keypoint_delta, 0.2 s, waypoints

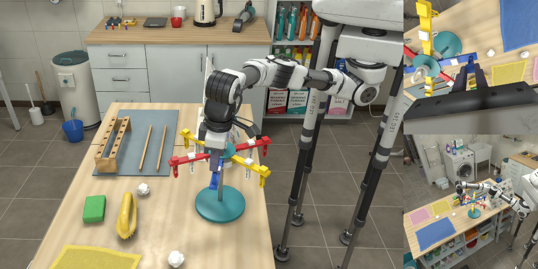R 28 581 715, -6 100 5, -18 4 -98, 19. Base. Camera 1741, 0 57 82, 100 1 0

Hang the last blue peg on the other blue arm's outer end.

R500500501496502481503500518 B500500500
